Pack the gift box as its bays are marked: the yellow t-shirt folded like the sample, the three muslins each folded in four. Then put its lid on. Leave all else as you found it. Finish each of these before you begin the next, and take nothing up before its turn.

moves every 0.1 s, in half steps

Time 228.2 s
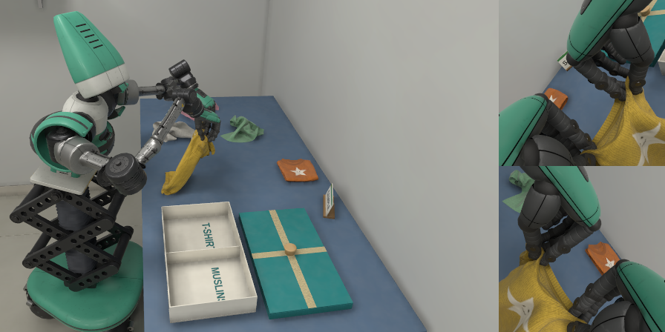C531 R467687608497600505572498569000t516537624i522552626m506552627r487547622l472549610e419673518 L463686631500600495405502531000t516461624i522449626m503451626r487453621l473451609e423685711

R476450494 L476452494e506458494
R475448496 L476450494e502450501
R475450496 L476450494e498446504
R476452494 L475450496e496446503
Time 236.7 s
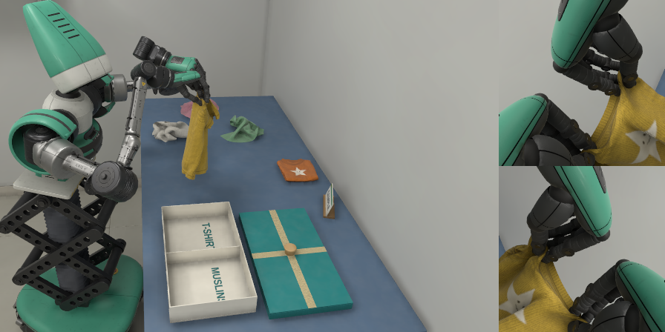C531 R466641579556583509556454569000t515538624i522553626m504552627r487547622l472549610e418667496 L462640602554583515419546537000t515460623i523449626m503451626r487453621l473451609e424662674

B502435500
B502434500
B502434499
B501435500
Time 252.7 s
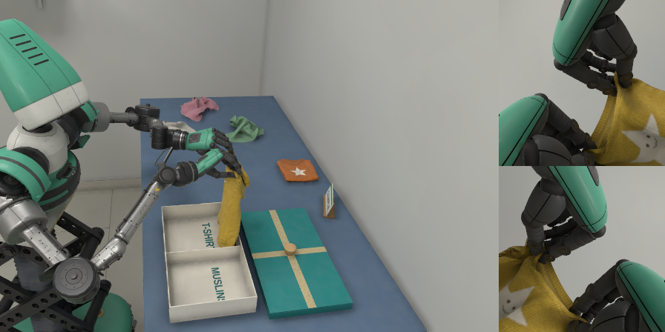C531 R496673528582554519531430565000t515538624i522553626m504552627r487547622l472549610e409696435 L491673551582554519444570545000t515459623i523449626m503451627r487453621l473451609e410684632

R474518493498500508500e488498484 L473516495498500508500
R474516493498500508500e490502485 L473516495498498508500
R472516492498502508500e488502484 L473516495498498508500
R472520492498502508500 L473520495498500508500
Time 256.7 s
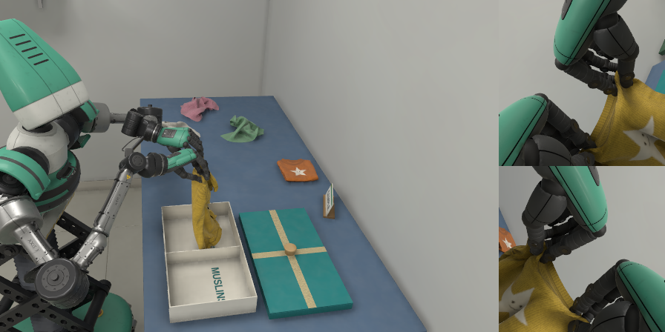C531 R473674523564576515549446568000t515538624i522553626m504552627r487547622l472549610e406688426 L467673546564575515427555540000t515459623i523449626m503451627r487453621l473451609e414683627

R516442504501500489500 L516444504502500492500
R517442502503500490500 L515442506503500490500
R514442503502500492500 L515444506503500490500
R514442503502500492500 L516442504501500489500
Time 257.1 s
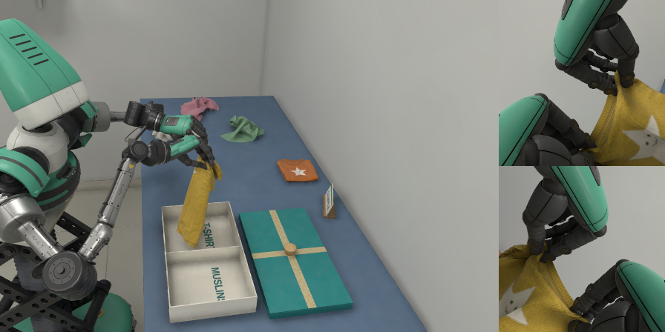C531 R476663523568571515545442568000t515538624i522553626m504552627r487547622l472549610e410685429 L470662546568571517430558541000t515459623i523449626m503451627r487453621l473451609e416679626

R514442503502500492500 L516444504500500491500e509472496
R517442502503500490500 L516442504502500492500
R516442504503500490500 L515442506503500490500
R514442503503500490500 L515442506503500490500
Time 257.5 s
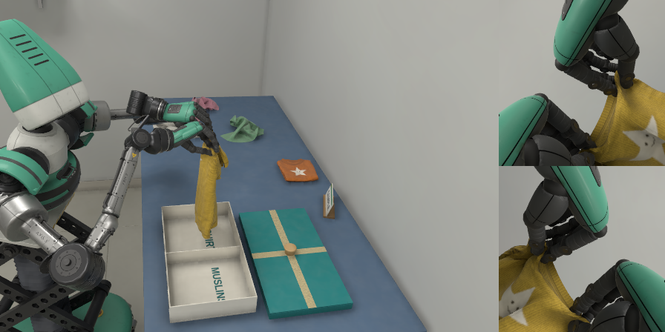C531 R479652524572567516542439567000t515538624i522553626m504552627r487547622l472549610e414681432 L474651547572567517433562542000t515459623i523449626m503451627r487453621l473451609e418673624

R514442503502500492500e516470513 L515444506502498492500
R514444503502500492500e514470512 L515446506502500492500
R511462501 L510464503501500494500
hold
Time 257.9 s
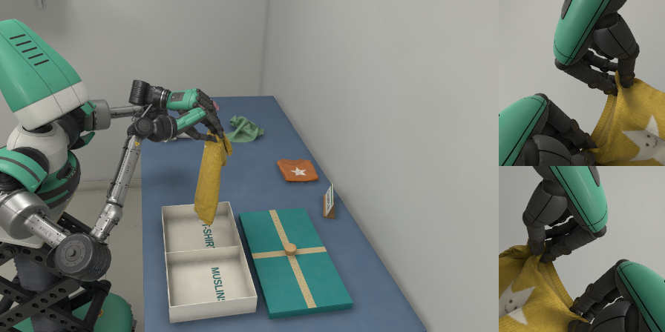C531 R482643525575564517539436566000t515538624i522553626m504552627r487547622l472549610e416676434 L476642548575563518436564542000t515459623i523449626m503451627r487453621l473451609e420669623

R500496500
hold
hold
hold
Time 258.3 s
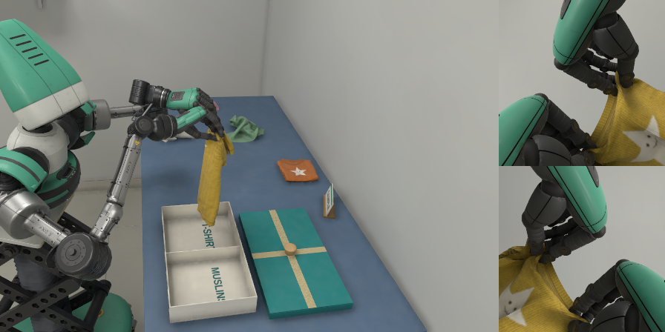C531 R482642525575564517539436566000t515538624i522553626m504552627r487547622l472549610e416676434 L477641548576563518436564542000t515459623i523449626m503451627r487453621l473451609e420669623

B499503500
B498509500
B496518500
B494526500
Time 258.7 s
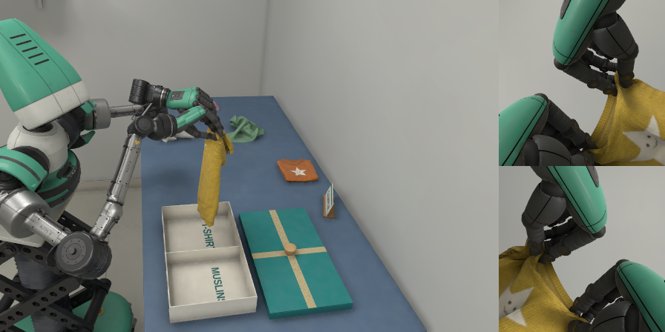C531 R482642527575563518539436566000t515538624i522553626m504552627r487547622l472549610e416676438 L476641550576563518436564542000t515459623i523449626m503451627r487453621l473451609e419669626

B492533500
B490539500
B489545499
B488550499
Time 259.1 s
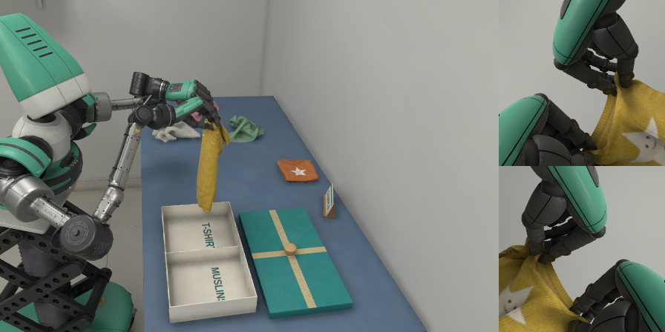C531 R478642543575563517539436566000t515538624i522553626m504552627r487547622l472549610e412676453 L473641566576563518436564542000t515459623i523449626m503451627r487453621l473451609e416669641

B487554499
B486557500
B485559500
B485559500
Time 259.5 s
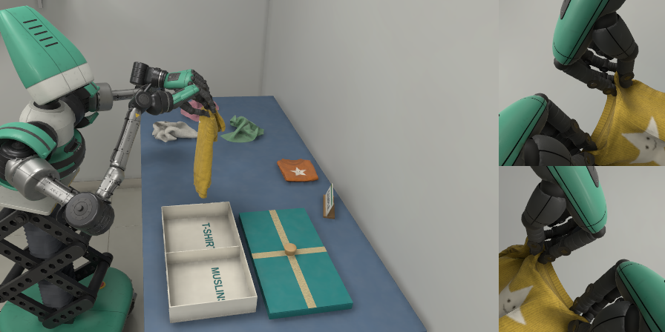C531 R473642566575563517539436566000t515538624i522553626m504552627r487547622l472549610e407676476 L468641589576563518436564542000t515459623i523449626m503451627r487453621l473451609e411669664

B485559500
B486558500
B487555499
B488551499
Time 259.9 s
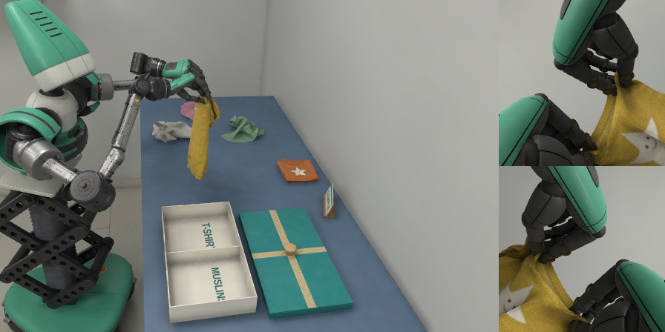C531 R468642587575563517539436566000t515538624i522553626m504552627r487547622l472549610e402676499 L463641610576563518436565542000t515459623i523449626m503451627r487453621l473451609e405669687

L501498498 B488547500
B489542500
B491536500
B493529500
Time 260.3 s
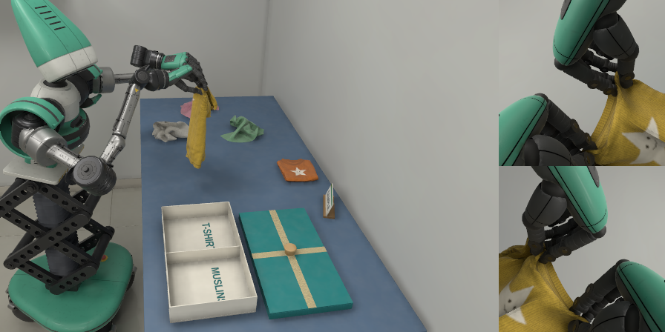C531 R464642605575563517539436566000t515538624i522553626m504552627r487547622l472549610e397676517 L458641628576563518437565542000t515459623i523449626m503451627r487453621l473451609e402669705

B495522500
B497514500
hold
hold
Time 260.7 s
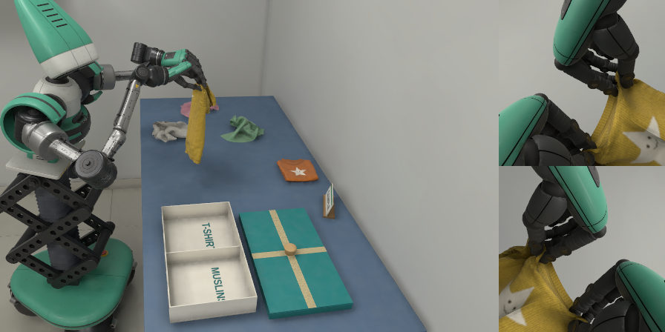C531 R462642614575563517539436566000t515538624i522553626m504552627r487547622l472549610e396676523 L457641637576563518437565542000t515459623i523449626m503451627r487453621l473451609e400669712

hold
hold
hold
hold
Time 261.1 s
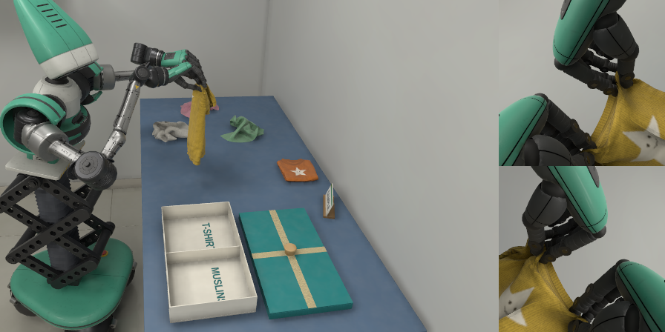C531 R462642613575563517539436566000t515538624i522553626m504552627r487547622l472549610e396676523 L457641636576563518437565543000t515459623i523449626m503451627r487453621l473451609e400669711

hold
R524506506501500498500 L524506506501500498500
R551512516500500496500 L551512516502500496500
R567518524501500494500 L566518526501500494500
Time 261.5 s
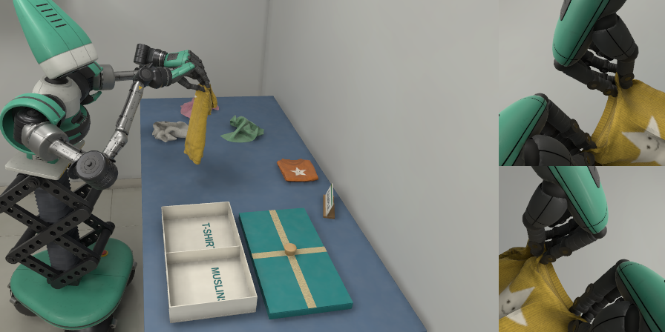C531 R467643614576562517538435566000t515538624i522553626m504552627r487547622l472549610e397677525 L461642637576562518437565543000t515459623i523449626m503451627r487453621l473451609e399671712

R567518524501500494500 L567518527501500494500
R565518523501500494500 L564518525501500494500
R564514520502500492500 L563516522501500494500
R564514520502500492500 L562518524502500492500
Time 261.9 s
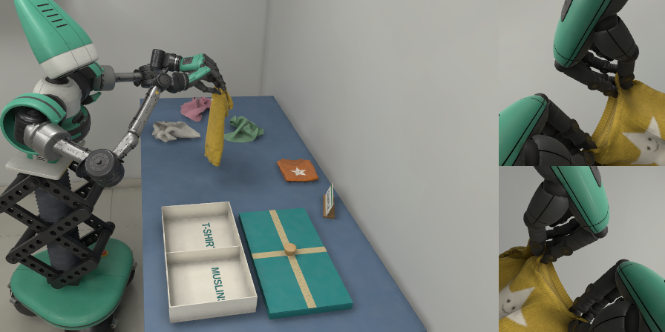C531 R478646619578560518536434566000t515538624i522553626m504552627r487547622l472549610e400679531 L473645641579559518440567543000t515459623i523449626m503451627r487453621l473451609e398674714

R563516522502500492500 L564518525e494508508
R565516523501500494500 L566518526501498494500e495506504
R565516523501500494500 L566516526501498494500
R564514520502500492500 L565518523502500492500
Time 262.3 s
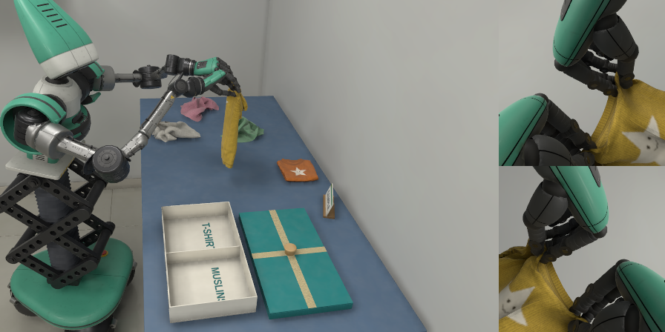C531 R491649623581556518533432565000t515538624i522553627m504552627r487547622l472549610e403679539 L486648646581556519442569544000t515459623i523449626m503451627r487453621l473451609e397676715

R564516520502500492500 L563518522
R564516520502500492500 L565518523501500494500
R559518520501500494500 L560520523501500494500
R540530514500500496500 L539532516
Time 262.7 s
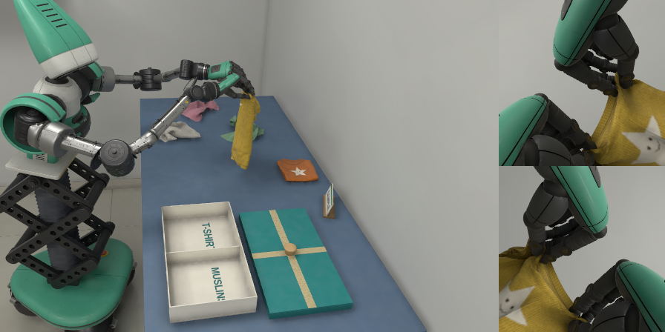C531 R506653628583552519529429564000t515538624i522553627m504552627r487547622l472549610e406678547 L500652651583552520445571544000t515459623i523449626m503451627r487453621l473451609e398678713

R515542506 L514544508
R501552498 L501552503501500498500e489522508
R499552497 L497554501e489522508
R501552498 L500554500e490524506
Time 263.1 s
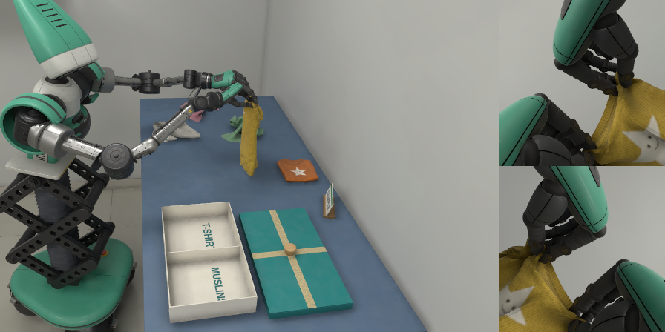C531 R508661629584551519529429564000t515538624i522553627m504552627r487547622l472549610e405683548 L502660652584551520446571545000t515459623i523449626m503451627r487453621l473451609e396682714

R498552499 L498554499e489526503
R488544496499500502500 L488544498499498502500
R474534493500500504500 L473532495500498504500
R466530491498500508500 L467528494499500506500
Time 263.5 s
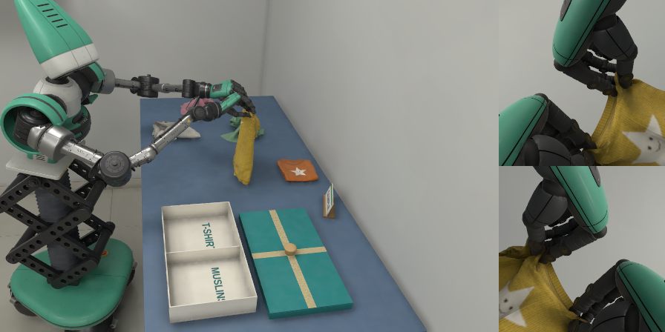C531 R506671628583552519529430565000t515538624i522553627m504552627r487547622l472549610e402690546 L500671651583552520445571544000t515459623i523449626m503451627r487453621l473451609e394687715

R466528491498500508500 L465528493498500508500
R468528492498500508500 L467528494498500508500
R469530490498500508500 L468530492498500508500
R469530490498500508500e485514476 L467530494498500508500
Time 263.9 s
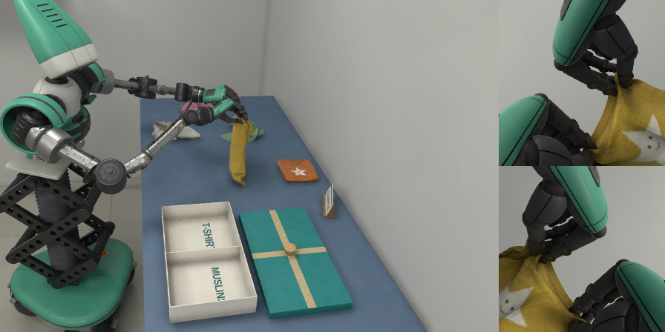C531 R499678627580557519533432565000t515538624i522553627m504552627r487547622l472549610e399694542 L493677650580557519441568544000t515459623i523449626m503451627r487453621l473451609e391689717

R466528491498500508500e485512476 L465528493498500508500
R462526491498500508500e485512476 L464526492500500509500
R460522490497500510500 L460522490499500511500
R458522489497500510500 L457520491497500510500
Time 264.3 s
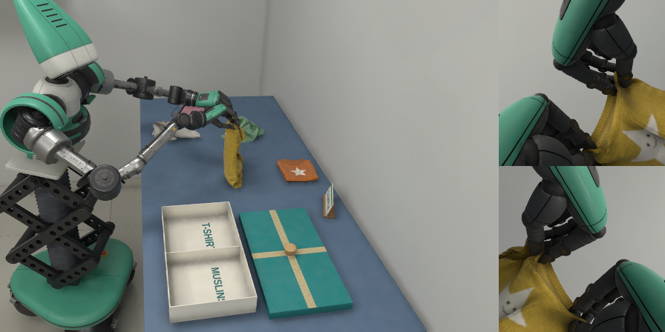C531 R491683625577561518537435566000t515538624i522553627m504552627r487547622l472549610e396697537 L486683648577562518437565543000t515459623i523449626m503451627r487453621l473451609e389691719

R458520489497500510500 L457518491497500510500
R458520489497500510500 L457520491497500510500
R458520489496500512500 L457520491499498511500e494498508
R456522488496500512500 L457520491499498511500
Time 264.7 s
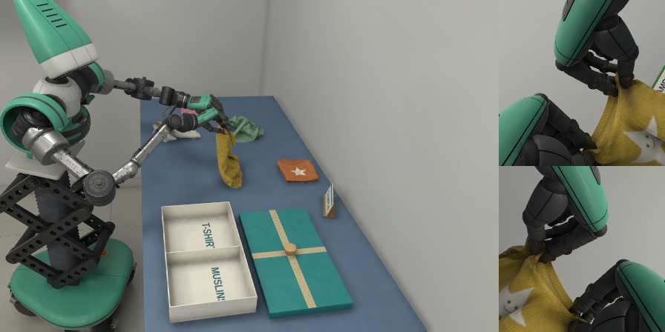C531 R483688623573567517541439567000t515538624i522553626m504552627r487547622l472549610e393699533 L477687646572567517433562542000t515459623i523449626m503451627r487453621l473451609e387692721

R456520488497500510500 L458520489499500511500
R458520489499500511500 L458520489497500510500
R458520489499500511500 L457520491497500510500
R458520489497500510500 L457518491497500510500
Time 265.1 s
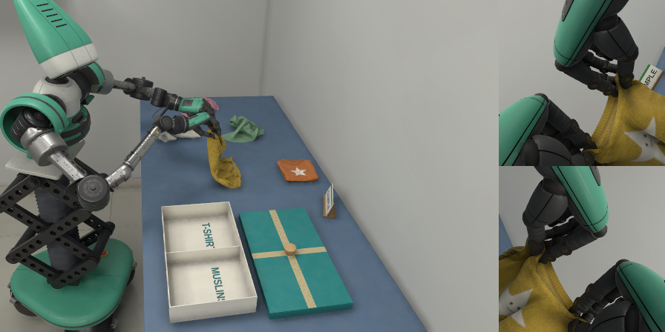C531 R474692621568572516545442568000t515538624i522553626m504552627r487547622l472549610e389701529 L468691643568572516429558540000t515459623i523449626m503451627r487453621l473451609e385693722

R458516489497500510500 L459514492500500509500
R458512489497500510500 L459514492500500509500
R458512489497500510500 L459514492498500508500
R458514489497502510500 L460514490497500510500
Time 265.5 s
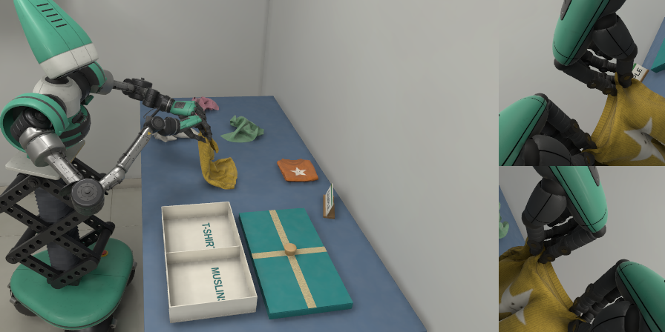C531 R465695619563576515548446569000t515538624i522553626m504552627r487547622l472549610e386702525 L460695642563576515426554540000t515459623i523449626m503451627r487453621l473451609e384694722

R460514490497500510500 L460512490497500510500e500500500
R460514490497500510500 L458512489500500509500
R462514491498500508500 L462512491498500508500
R474508493 L473508495
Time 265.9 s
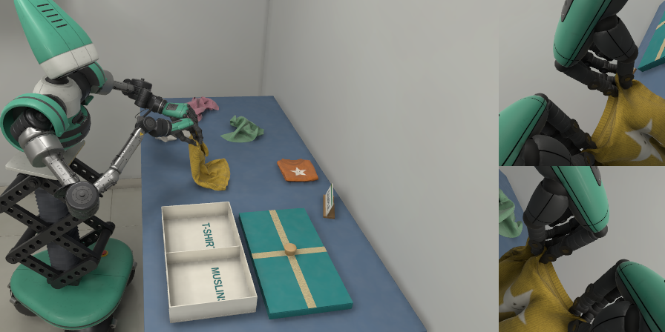C531 R457698617559580514552450570000t515538624i522553626m504552627r487547622l472549610e383703522 L452698639559580514423550539000t515459623i523449626m503451627r487453621l473451609e383695722

hold
R498500499499500502500
hold
hold
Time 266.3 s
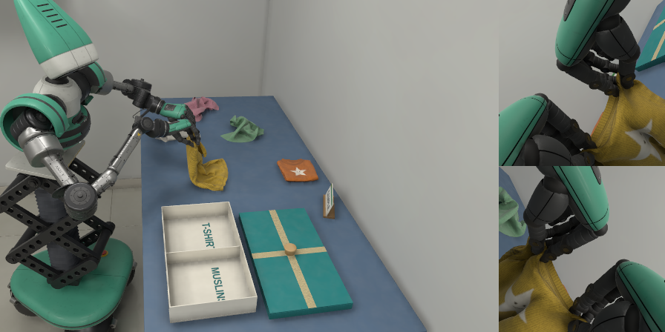C531 R456699616558581513552451570000t515538624i522553626m504552627r487547622l472549610e382703521 L450698639558580513422549539000t515459623i523449626m503451627r487453621l473451609e383695723

hold
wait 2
R502498501
hold
hold
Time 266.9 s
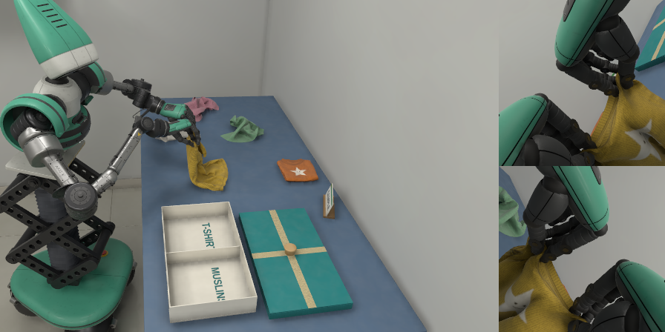C531 R456699617558581513552451570000t515538624i522553626m504552627r487547622l472549610e383703521 L450698639558580513422549539000t515459623i523449626m503451627r487453621l473451609e383695723

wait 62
Lt505466481i496523488m502511493r500498501l499498501
Lt502486493i498506497m501496498r499488502l496489502
Lt500513500i499484500m501481499r499476502l498475501
Lt500526502i499479500m501477500r500476501l501474500
Lt501530502i498475499m502481499r501485499
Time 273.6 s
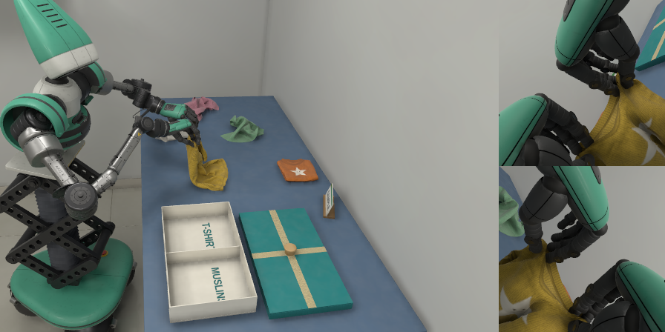C531 R456699616558581513552451570000t515538624i522553626m504552627r487547622l472549610e383703521 L450698639558580513422549539016t515467623i522437626m503435626r486432623l470429611e383695723

Lt500519501i499484499m501487500r501491498l502491499
Lt500506500i500493499r501494499l501496499
Li500499500
Lt500498500r500498500
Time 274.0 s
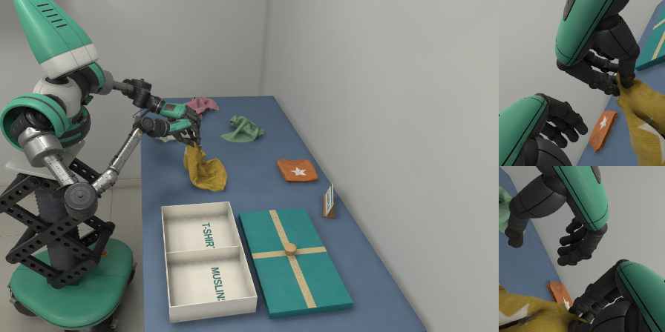C531 R456699616558581513552451570000t515538624i522553626m504552627r487547622l472549610e383703521 L450698639558580513422549539048t515485624i521421625m504422626r488422622l472420609e383695723

Lt500499500i500501500
hold
hold
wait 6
L488486501
